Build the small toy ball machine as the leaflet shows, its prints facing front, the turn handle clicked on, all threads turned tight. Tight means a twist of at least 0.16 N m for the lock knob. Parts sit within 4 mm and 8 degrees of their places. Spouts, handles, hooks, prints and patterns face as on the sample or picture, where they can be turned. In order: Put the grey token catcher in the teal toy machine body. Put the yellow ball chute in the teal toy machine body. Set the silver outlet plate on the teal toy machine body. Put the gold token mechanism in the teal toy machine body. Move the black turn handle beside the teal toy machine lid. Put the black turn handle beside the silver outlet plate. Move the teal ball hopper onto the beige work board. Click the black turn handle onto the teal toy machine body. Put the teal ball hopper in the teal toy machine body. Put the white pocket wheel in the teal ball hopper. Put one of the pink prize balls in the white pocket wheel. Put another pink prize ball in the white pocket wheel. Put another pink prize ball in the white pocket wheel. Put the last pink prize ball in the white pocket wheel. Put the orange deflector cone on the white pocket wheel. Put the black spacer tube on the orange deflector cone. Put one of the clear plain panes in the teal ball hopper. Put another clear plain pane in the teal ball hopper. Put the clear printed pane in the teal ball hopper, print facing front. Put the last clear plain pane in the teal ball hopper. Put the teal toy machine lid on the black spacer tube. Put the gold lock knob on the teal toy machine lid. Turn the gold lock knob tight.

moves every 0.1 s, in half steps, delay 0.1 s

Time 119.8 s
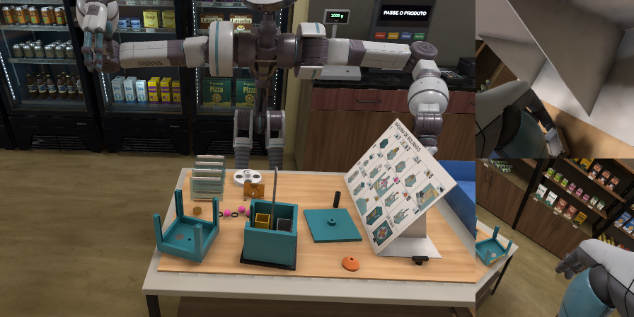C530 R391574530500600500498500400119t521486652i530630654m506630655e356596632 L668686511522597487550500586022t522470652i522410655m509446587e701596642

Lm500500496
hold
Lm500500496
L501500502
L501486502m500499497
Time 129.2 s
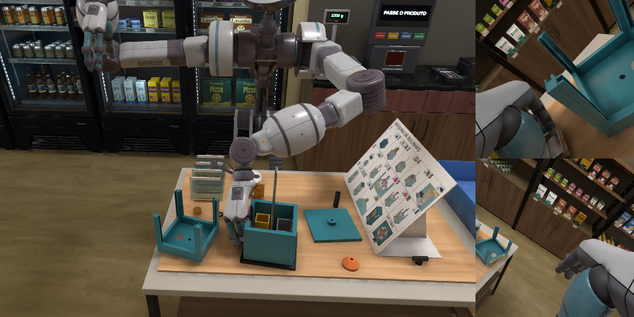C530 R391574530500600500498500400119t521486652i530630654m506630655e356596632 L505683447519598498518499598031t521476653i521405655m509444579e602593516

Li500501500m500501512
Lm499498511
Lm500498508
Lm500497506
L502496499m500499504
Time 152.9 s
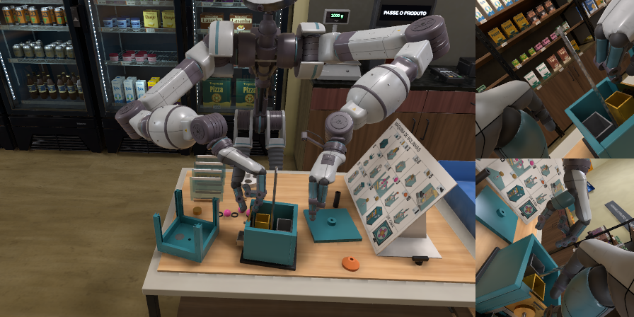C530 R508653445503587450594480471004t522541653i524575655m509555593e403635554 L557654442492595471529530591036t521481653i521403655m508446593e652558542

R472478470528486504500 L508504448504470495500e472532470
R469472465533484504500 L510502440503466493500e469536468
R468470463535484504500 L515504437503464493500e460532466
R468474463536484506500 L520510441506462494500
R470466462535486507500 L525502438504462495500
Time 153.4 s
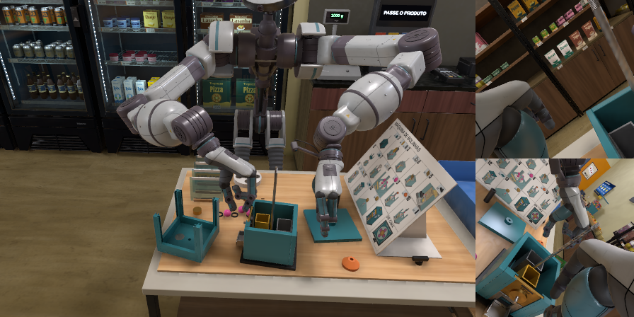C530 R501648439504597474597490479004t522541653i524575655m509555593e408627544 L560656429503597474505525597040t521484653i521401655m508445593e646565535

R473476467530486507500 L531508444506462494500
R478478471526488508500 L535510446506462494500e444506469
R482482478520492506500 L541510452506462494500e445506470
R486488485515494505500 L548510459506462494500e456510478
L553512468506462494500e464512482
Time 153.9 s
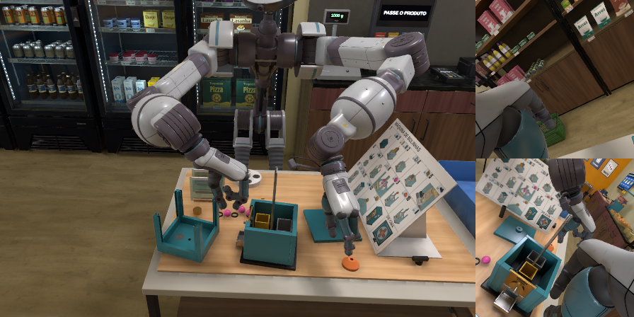C530 R495643433501600498599498488004t522541653i524575655m509555593e423614532 L570658416514598483473520594040t521484653i521401655m508445593e632567528

R501496497 L557512475505462497500e465514481
L561516484505462497500
L562514490505462497500
R500500500501500502500 L563516499508462498500
L561518505508462498500e483516492
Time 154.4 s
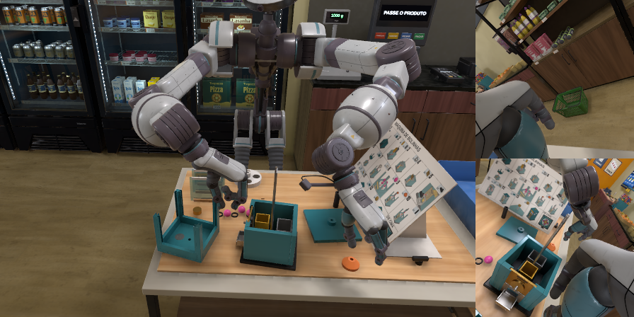C530 R494642432500600500599500489004t522541653i524575655m509555593e425613530 L585661412519598495443515581040t521484653i521401655m508445593e625571524

R500500500 L560516510508462498500e483512492
L559514513508464498500e490514495
L561516516507464500500e494516494
L561514519507462500500e496516498
L560514522507462500500
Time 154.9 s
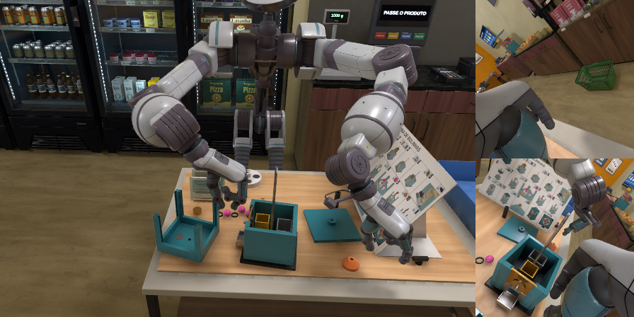C530 R494642432500600500599500489004t522541653i524575655m509555593e425613530 L601665416518598508420510559040t521484653i521401655m508445593e623575522

L559518525508462502500
L559516525508462502500
L558516526508462502500
L557514528507464503500
L557514528507464503500e505516501
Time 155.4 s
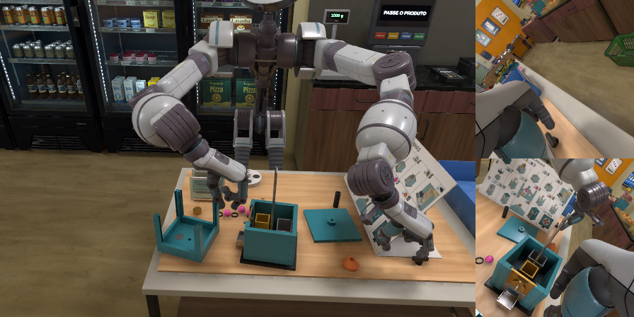C530 R494642432500600500599500489004t522541653i524575655m509555593e425612530 L617670424510597520403505526040t521484653i521401655m508445593e624582522

L555514525507466503500
L548512522507468503500
L540512520505474504500
L530508515504482502500
L517504508503490501500
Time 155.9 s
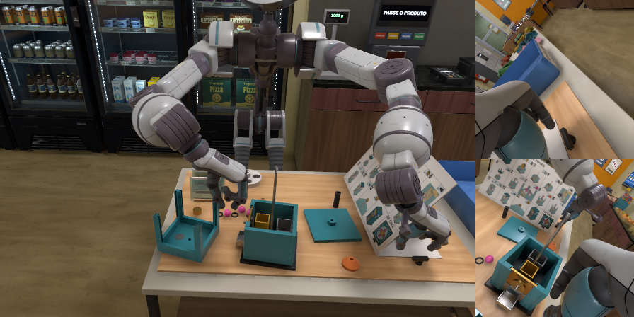C530 R494642432500600500599500489004t522541653i524575655m509555593e425612530 L628673429501597526400500502040t521484653i521401655m508445593e626586523

hold
hold
hold
L515512498
L527526498497500499500
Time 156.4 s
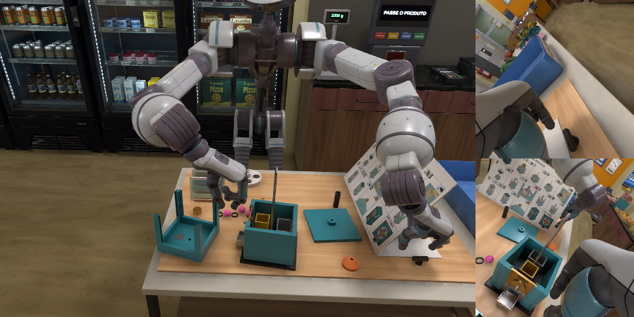C530 R494642432500600500599500489004t522541653i524575655m509555593e425612530 L629673430500596527400500499040t521484653i521401655m508445593e626587523

L527542498
L515546498
L504540500e492518498
L499526498
L500512500
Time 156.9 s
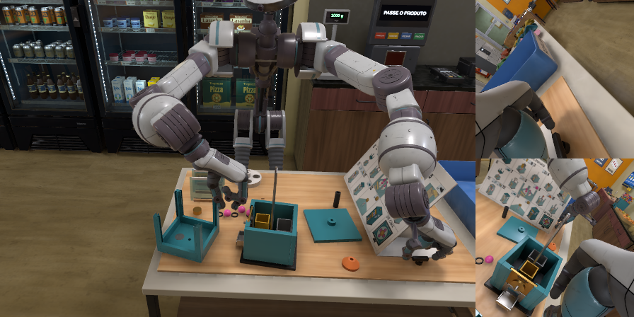C530 R494642432500600500599500489004t522541653i524575655m509555593e425612530 L634683429500597526400501499040t521484653i521401655m508445593e625593523

hold
L500500500
hold
hold
hold
hold
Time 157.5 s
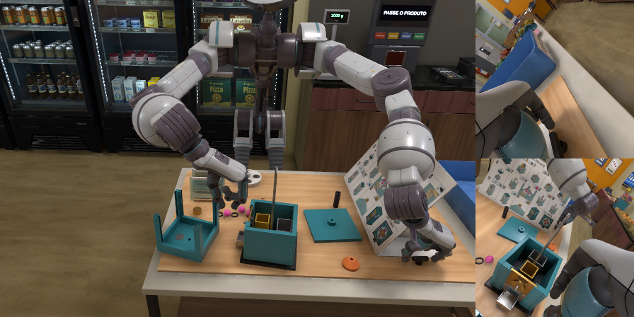C530 R494642432500600500599500489004t522541653i524575655m509555593e425612530 L634684429500597525400501499040t521484653i521401655m508445593e625593523

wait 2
Lt500495500i500504500
L499500498t500492500i500507500
Lt501489500i501510500
Lt500489500i501511500
Lt500500499i500502500
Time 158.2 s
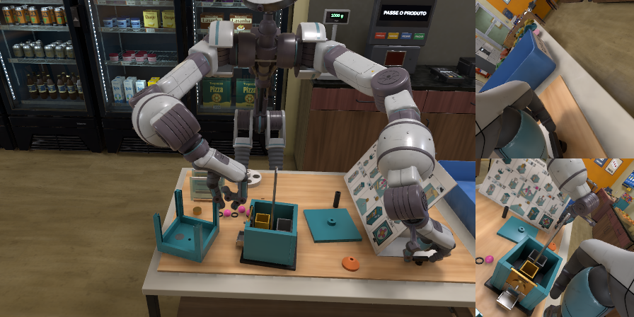C530 R494642432500600500599500489004t522541653i524575655m509555593e425612530 L633684429500597525400501499028t521475654i522408655m508446593e625593523

Lt500496499i500506499m500500498
Lt501491498i501511498m500501496
Lt501486498i502514497
Lm500500496
Lt501485497i502514497m500500496
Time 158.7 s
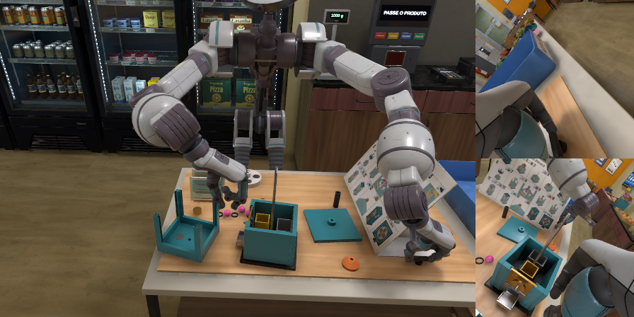C530 R494642432500600500599500489004t522541653i524575655m509555593e425612530 L633684429500597525400501499023t521473653i522413654m508446589e625593523

Lm500500496
Lm500500496
Lm500500496
hold
Lm500500496
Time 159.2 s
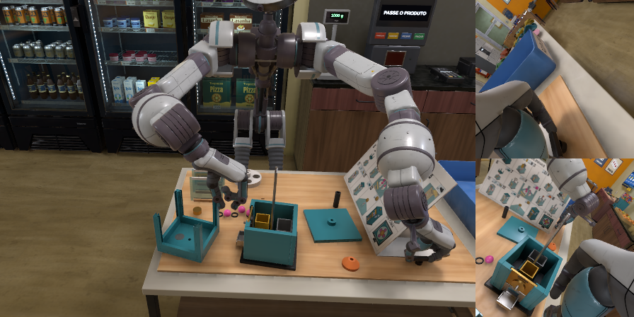C530 R494642432500600500599500489004t522541653i524575655m509555593e425612530 L633684429500597525400501499023t521473653i522413654m509446583e625593523

L496494500
L489482497
L473468491m500498498
L456462485
L438456479500502500500
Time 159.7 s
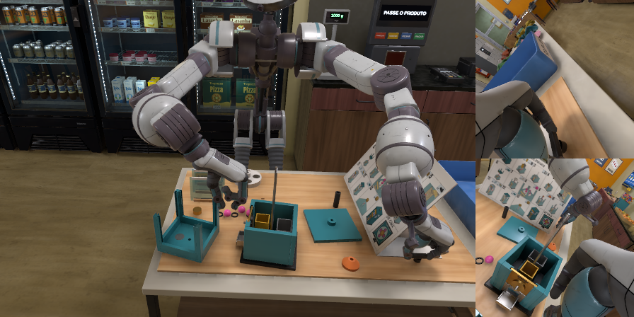C530 R494642432500600500599500489004t522541653i524575655m509555593e425612530 L630679428500597525400501499023t521473653i522413654m509445579e624592522

L426450475
L431434483500506500500e461460486
L451418504500512500500
L461410528500516500500
L452424548500516500500
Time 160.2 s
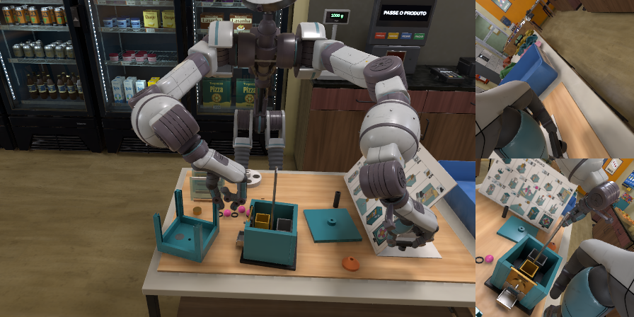C530 R494642432500600500599500489004t522541653i524575655m509555593e425612530 L614663425502597525400501505024t521473653i522413654m509444578e617583520

L437444562500516500500
L424462567503516501500e534448521
L419474570503518501500
L417482571503518501500
L418488573503516501500
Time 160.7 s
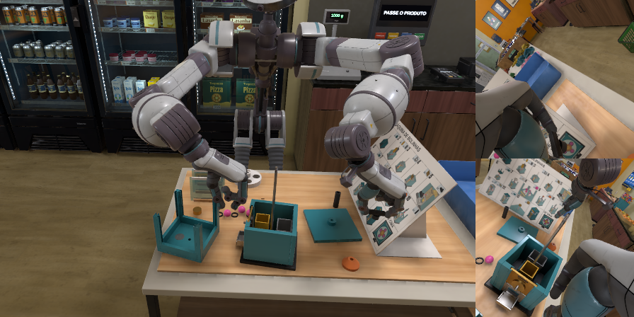C530 R494642432500600500599500489004t522541653i524575655m509555593e425612530 L596651441507597523402502521024t521473653i522413654m509444578e627568525

L418494573503516501500e504480507
L418498573503516501500e498480504
L418502573503518501500e493486500
L416510574503518501500e484486496
L415512573501516502500e468466494
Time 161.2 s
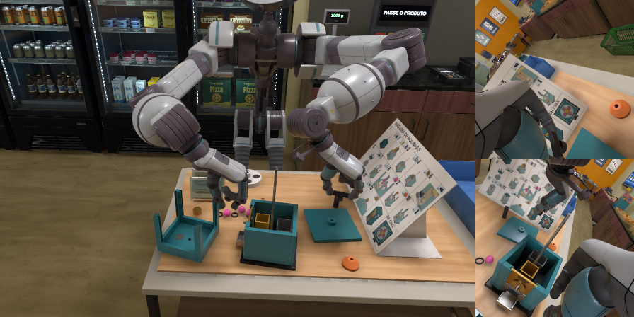C530 R494642432500600500599500489004t522541653i524575655m509555593e425612530 L576650460511597523407502536024t521473653i522413654m509444578e628563527

Re500494500 L415516573501516502500e458466493
L420524572502516499500e460486489
L423538570503518501500e462510483
L426546564503518501500e461516482
L434560557501516502500e458524481
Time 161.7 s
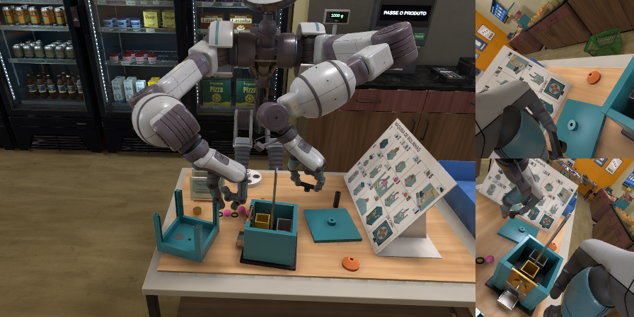C530 R494642432500600500599500489004t522541653i524575655m509555593e425612530 L555656478515597520413503550024t521473653i522413654m509444578e619559524

L446578549503516501500
L461582536501516502500
L477580521501514502500
L491566508500510500500e485532490
L497550502500508500500
